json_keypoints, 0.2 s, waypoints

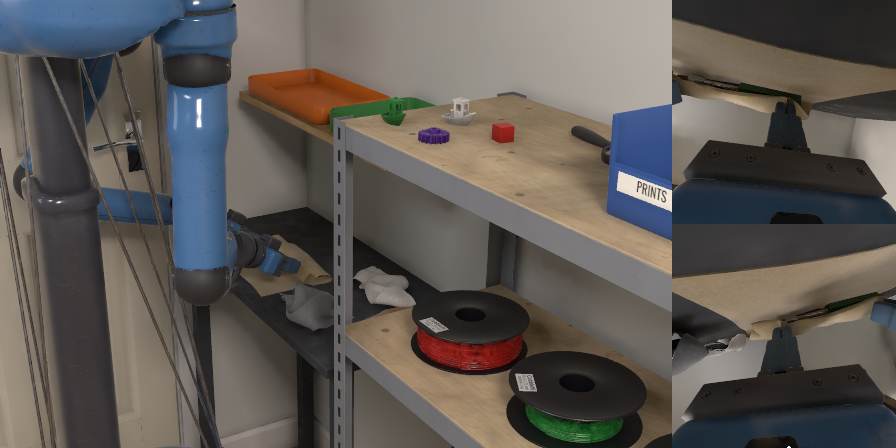R 381 28 35, 84 23 -49, -20 97 11, 2. L 381 177 35, 86 -6 -50, 5 100 -4, 2. Base. Camera -527 -1724 899, 47 81 -36, 86 -50 0
{"right": {"points": [279.6, 1.1, 93.4, 382.9, 17.6, 33.6, 378.6, 38.9, 36.0]}, "left": {"points": [277.5, 184.3, 95.3, 381.6, 187.6, 34.6, 380.5, 165.8, 35.4]}, "base": [0.0, 0.0, 0.000]}

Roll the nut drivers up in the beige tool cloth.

{"right": {"points": [280.1, 2.0, 93.9, 386.2, 4.9, 32.5, 376.4, 53.4, 38.1]}, "left": {"points": [277.5, 184.8, 95.5, 382.1, 202.1, 34.2, 379.6, 152.4, 36.1]}, "base": [0.4, 0.3, 0.000]}
